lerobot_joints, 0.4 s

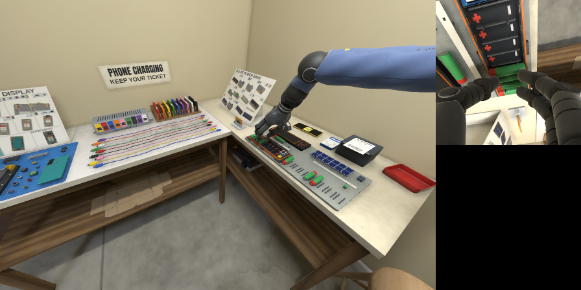R joints 112 26 -103 103 -62 8 45, 813 50 62, 23 29 -93, -60 79 10, 28, tips 0 -26 176, 15 24 178, -15 25 178. Torso joints 445. Camera 137 30 475, 74 31 -60, 38 -92 0
{"j1.pos": 112.0, "j2.pos": 25.6, "j3.pos": -103.4, "j4.pos": 102.8, "j5.pos": -62.2, "j6.pos": 8.0, "j7.pos": 44.5, "grip.pos": 18, "thumb_x.pos": 0.0, "thumb_y.pos": -26.1, "thumb_z.pos": 176.2, "index_x.pos": 15.2, "index_y.pos": 24.0, "index_z.pos": 178.0, "middle_x.pos": -15.2, "middle_y.pos": 24.6, "middle_z.pos": 178.0, "t1.pos": 444.5}

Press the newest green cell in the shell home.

{"j1.pos": 111.1, "j2.pos": 25.5, "j3.pos": -103.7, "j4.pos": 102.8, "j5.pos": -61.8, "j6.pos": 7.1, "j7.pos": 44.3, "grip.pos": 19, "thumb_x.pos": 0.0, "thumb_y.pos": -26.6, "thumb_z.pos": 176.3, "index_x.pos": 15.2, "index_y.pos": 24.7, "index_z.pos": 178.5, "middle_x.pos": -15.2, "middle_y.pos": 25.1, "middle_z.pos": 177.8, "t1.pos": 444.3}
